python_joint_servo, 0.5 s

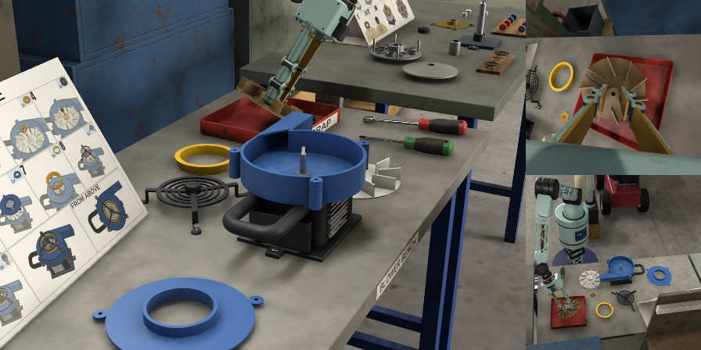R joints 47 47 101 63 33 -76, 742 -532 78, 52 16 -84, -35 -86 -37, 31. Torso joints 104. Base. Camera 817 1106 603, -3 -92 -40, -100 3 0
arm.servo_j([0.827, 0.827, 1.761, 1.108, 0.574, -1.324])
arm.gripper.move(0.031)
torso.move(0.104)
base.move(0.000, 0.000, 0.000)

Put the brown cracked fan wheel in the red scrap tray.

arm.servo_j([0.694, 0.858, 1.598, 0.409, 0.569, -0.557])
arm.gripper.move(0.023)
